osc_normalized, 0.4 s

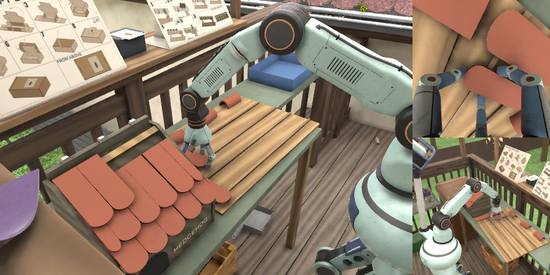R 569 -33 29, 0 1 -100, 95 -31 0, 65, tips 0 -39 147, 36 20 146, -35 20 146. Base. Camera 166 743 728, 36 -74 -57, -91 -40 -4

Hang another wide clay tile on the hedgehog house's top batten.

[-0.014, 0.019, 0.195, -0.001, -0.014, 0.000, 0.34, 0.000, 0.059, -0.017, -0.076, -0.041, -0.028, 0.068, -0.034, -0.025, 0.000, 0.000, 0.000]
